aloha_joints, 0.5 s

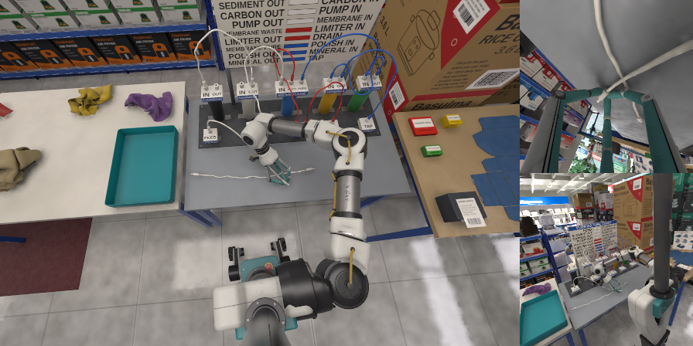R joints 101 25 -115 80 -76 106 -78, 464 -180 778, -47 -42 -77, 65 -76 2, 6, tips 0 -14 199, 3 6 196, -5 5 197. Torso joints 241. Base. Camera 159 -14 1738, 35 -6 -93, -16 -99 0
[1.769, 0.441, -2.015, 1.402, -1.320, 1.842, -1.356, 0.03, 0.000, -0.014, 0.199, 0.003, 0.006, 0.196, -0.005, 0.005, 0.197, 0.241, 0.000, 0.000, 0.000]

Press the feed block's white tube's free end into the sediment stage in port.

[2.011, 0.398, -2.030, 1.514, -1.316, 1.801, -1.062, 0.16, 0.000, 0.014, 0.188, -0.020, -0.012, 0.184, 0.021, -0.013, 0.182, 0.242, 0.000, 0.000, 0.000]
